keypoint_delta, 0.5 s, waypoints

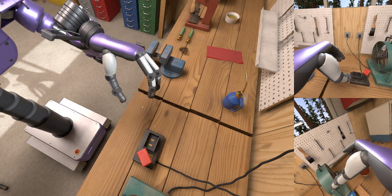R -230 269 -223, 87 47 14, 19 -7 -98, 168, tips 26 -18 216, 37 182 218, 7 183 219, -22 184 213, -49 181 180. L -44 433 242, 24 73 -64, -96 27 -5, 89, tips 26 -25 218, 37 -139 219, 7 -141 219, -22 -142 213, -48 -149 191. Camera 681, -1 89 46, 100 1 0

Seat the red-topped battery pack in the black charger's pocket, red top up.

R500500500499500500501500501 L485511361529514524500530554t500488500i500507500m500506500r500503500l500507500
